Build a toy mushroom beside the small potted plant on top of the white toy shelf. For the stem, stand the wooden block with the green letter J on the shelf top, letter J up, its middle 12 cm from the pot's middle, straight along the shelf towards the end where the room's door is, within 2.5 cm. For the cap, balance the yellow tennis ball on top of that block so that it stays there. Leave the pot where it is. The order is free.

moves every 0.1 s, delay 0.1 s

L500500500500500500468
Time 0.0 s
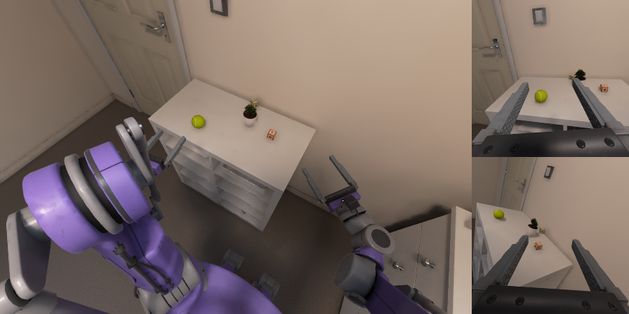C558 R568636325470507595590469531080e552555220 L449635353536507593593496464080e464554266

L503502505
L507505514
L512508523499502501500
L516511530497503503500
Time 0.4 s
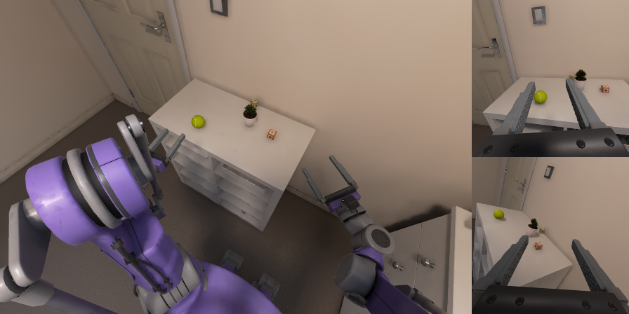C558 R568636325470507595590469531080e552555220 L452637358537508592593497463048e463555269

L521514536496505505500
L525516540494508506500
L527518543493510507500
L529518543492511508500
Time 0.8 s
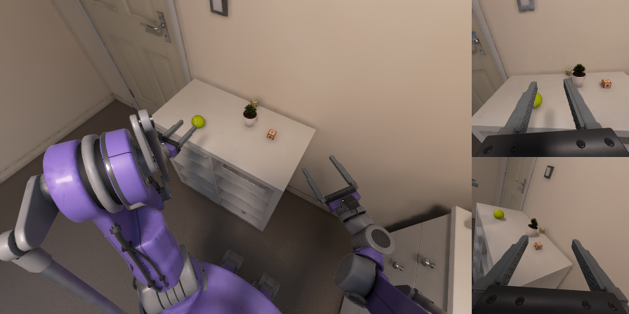C558 R568636325470507595590469531080e552555220 L462644375546518587588501453048e463557276

L529518542492511509500
L528518542492511509500
L527519543492511508500
L526519543492511508500
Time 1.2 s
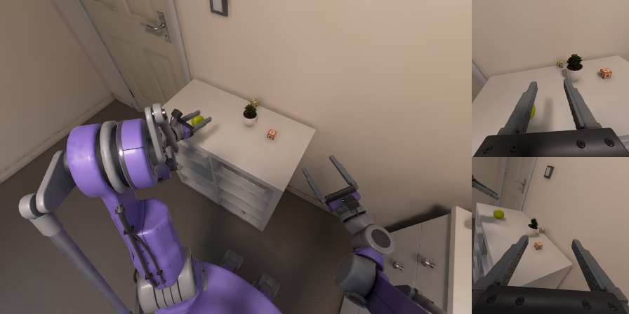C558 R568636325470507595590469531080e552555221 L474652394556535575579505439048e463560285

L525520543492510508500
L524520542492510508500
L524520542492511509500
L524519542492511509500
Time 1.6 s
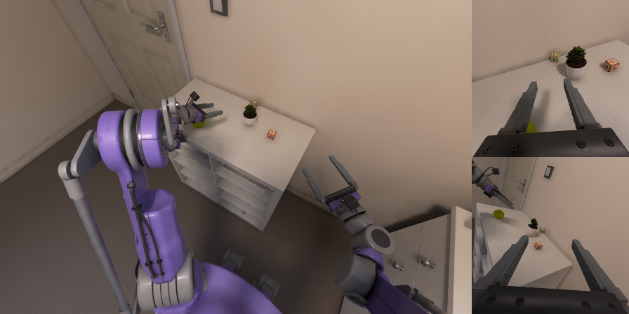C558 R568636325470507595590469531080e552555220 L485660412562550561567506426048e464568298

L526519542492510508500
L527519541492510508500
L530518538492510508500
L533517536492510508500
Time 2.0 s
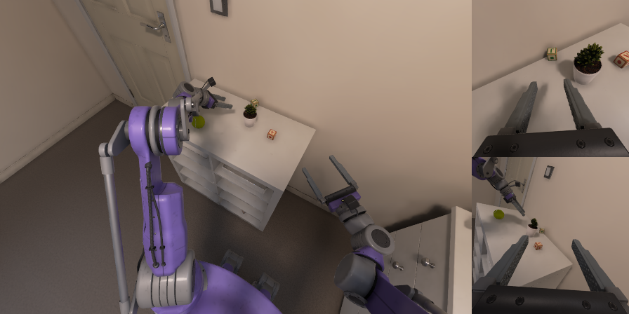C558 R568636325470507595590469531080e552555220 L497669430563565543554504416048e466582312

L536515532493510508500
L538513526494509507500
L536512520496506505500
L532512515498503503500
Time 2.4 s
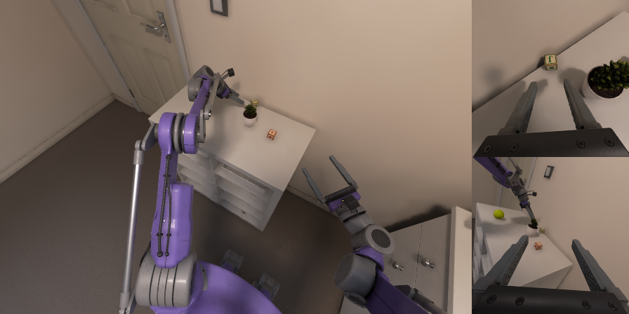C558 R568636325470507595590469531080e552555220 L513675442560574528542500409048e471600324

L525512510499502501500
L517511507
L509507504
hold
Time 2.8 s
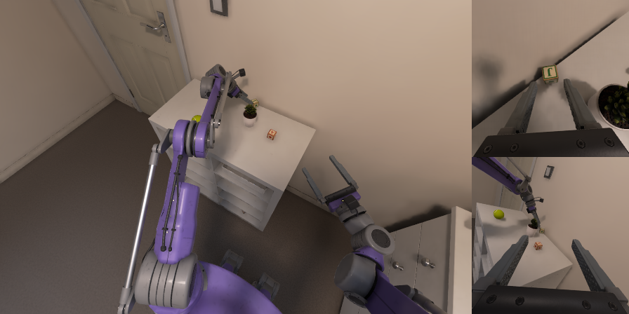C558 R568636325470507595590469531080e552555220 L521679445560575526541500409048e474609327

hold
L501501500
L505507503
L510513505500500501500
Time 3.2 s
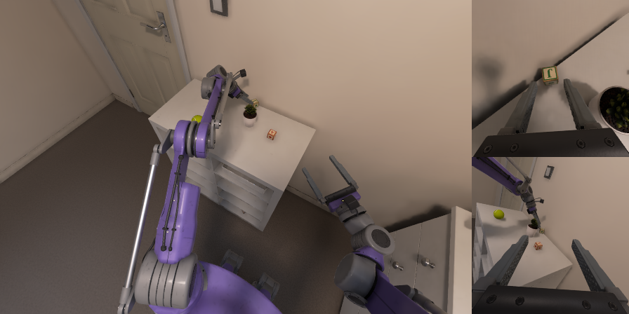C558 R568636325470507595590469531080e553555221 L522680446560575527541500409048e475610328

L513516506
L514517506
L512515505
L509512504
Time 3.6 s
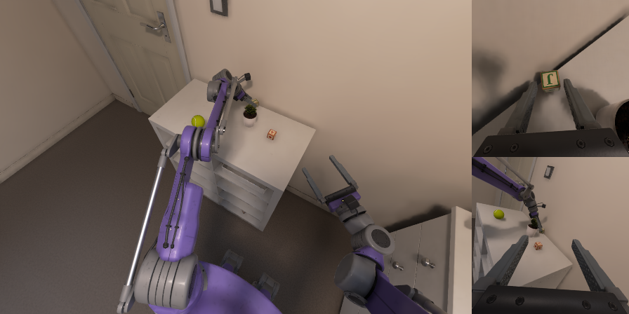C558 R568636325470507595590469531080e552555220 L527687448560576526541500409048e477620330

L506508503
L504505502
L502502501
hold
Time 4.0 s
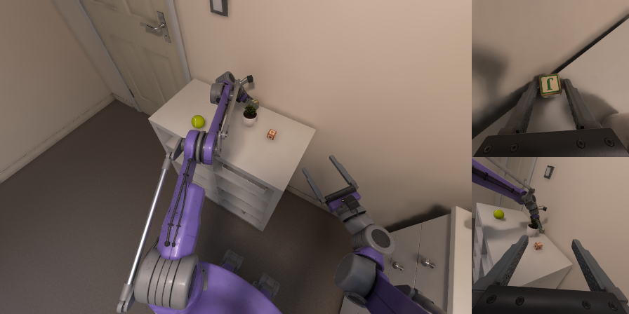C558 R568636325470507595590469531080e552555220 L529690449560576527541500409048e478624331

L500500500
L500500500500500500460
L500500500500500500460
L500500500500500500460
L500500500500500500460
L500500500500500500490
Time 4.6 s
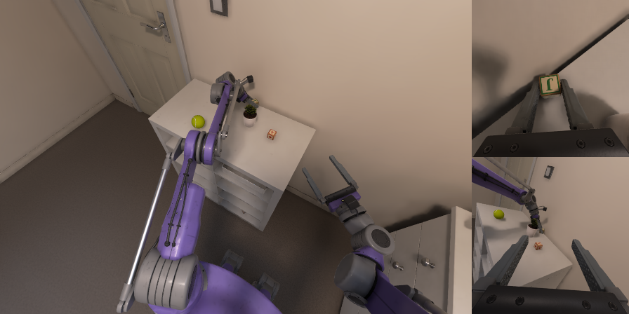C558 R568636325470507595590469531080e552555220 L529690449560576527541500409033e478624331

L500500500500500500490
L500500500500500500490
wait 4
L499492500
L498482500
L491474498500496500500
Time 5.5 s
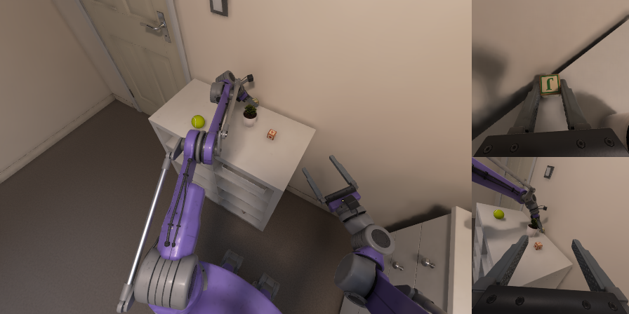C558 R568636325470507595590469531080e552555220 L529686449560576527541500409033e478622330

L482472494500492500500
L468479489500489500500
L457489486500487500500
L452497484500486500500
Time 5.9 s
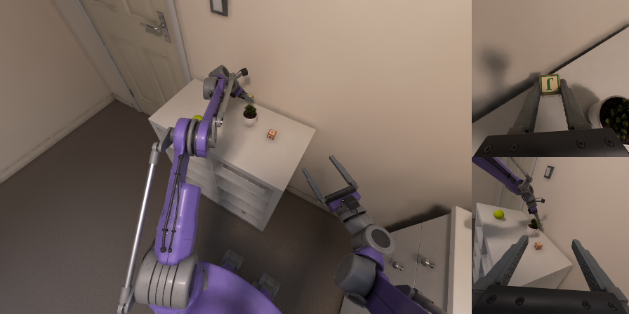C558 R568636325470507595590469531080e552555221 L516677445555575536554500416033e474600324

L455503484500486500500
L463508484500488500500
L472512485499491501500
L482513488499495501500
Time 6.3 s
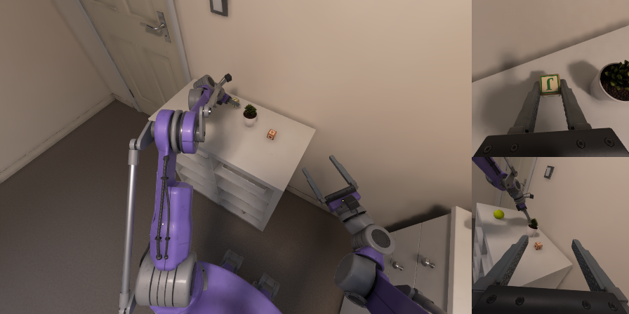C558 R568636325469507595590469531080e552555221 L500680438548575545568500427033e470589318

L490511491
L495506495500499500500
hold
hold
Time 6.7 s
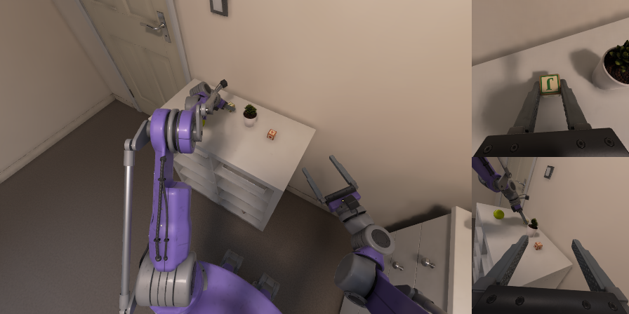C558 R568636325470507595590469531080e552555220 L497683435547576546570500429033e469588317

hold
L500505497
L499510493
L499511493
L499510496
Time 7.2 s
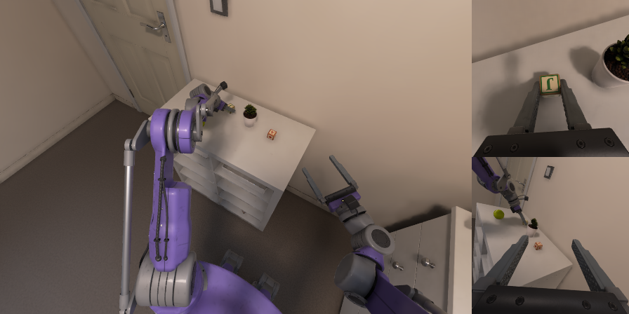C558 R568636325470507595590469531080e552555220 L497686434547575546570500429033e470588317

L499509498
L499507499
L500504500
L500503500500500500519
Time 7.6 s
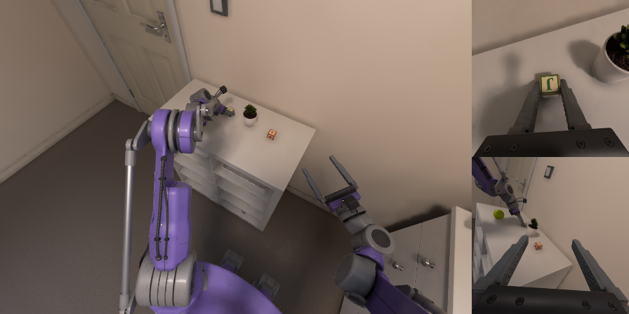C558 R568636325470507595590469531080e552555220 L496689433547575546570500429033e469589318

hold
hold
hold
hold
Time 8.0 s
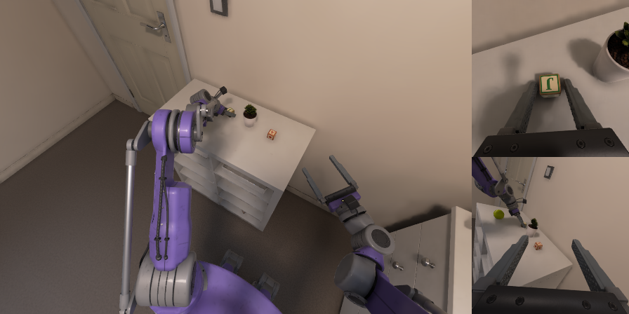C558 R568636325470507595590469531080e552555220 L496690433547575546570500429052e469589318

hold
L496493496500500500528
L491485491
L485479487
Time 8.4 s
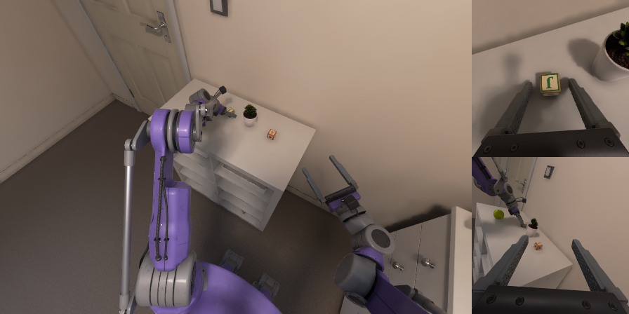C558 R568636325470507595590469531080e552555220 L495687431547576546570500429080e469587316

L481475484
L475471480498498501500
L470470477497496502500
L466471476496494503500
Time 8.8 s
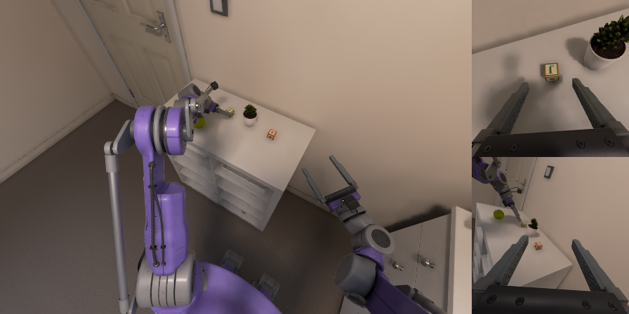C558 R568636325470507595590469531080e552555220 L484675423544577546572500431080e466576307

L464474475496493503500
L462477474496493504500
L460482474496494504500
L460492477495494503500
